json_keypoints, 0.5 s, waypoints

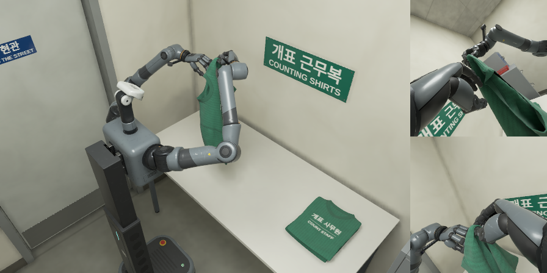R 548 -75 862, -11 87 -47, 94 25 25, 0, tips 17 44 120, 24 56 124, 6 56 124, -13 52 121. L 541 17 757, 19 -68 -70, -19 68 -71, 29, tips 17 -24 124, 26 -70 124, 6 -69 124, -15 -70 121. Base. Camera -460 -1176 1668, 48 59 -65, 75 -66 -4
{"right": {"points": [562.1, -179.6, 918.4, 539.0, -77.2, 859.4, 557.7, -72.1, 864.4], "thumb": [16.7, 44.5, 120.4], "index": [24.3, 56.4, 124.3], "middle": [5.6, 56.4, 123.6], "ring": [-13.0, 51.7, 121.2]}, "left": {"points": [518.0, 99.2, 842.0, 536.3, 34.0, 739.9, 545.7, 0.5, 775.0], "thumb": [16.8, -23.7, 123.6], "index": [25.6, -69.8, 124.5], "middle": [5.6, -69.5, 124.5], "ring": [-14.6, -69.7, 120.9]}, "base": [0.0, 0.0, 0.000]}

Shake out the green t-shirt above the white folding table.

{"right": {"points": [561.9, -179.6, 918.7, 538.7, -77.2, 859.8, 557.7, -72.0, 864.8], "thumb": [20.6, 64.4, 110.4], "index": [23.4, 40.9, 117.8], "middle": [5.6, 50.2, 120.3], "ring": [-13.1, 51.6, 121.2]}, "left": {"points": [517.8, 99.3, 842.0, 535.4, 36.5, 737.4, 546.3, -1.9, 777.5], "thumb": [16.8, -20.1, 123.6], "index": [25.7, -73.5, 124.5], "middle": [5.6, -73.1, 124.4], "ring": [-14.7, -73.4, 120.9]}}
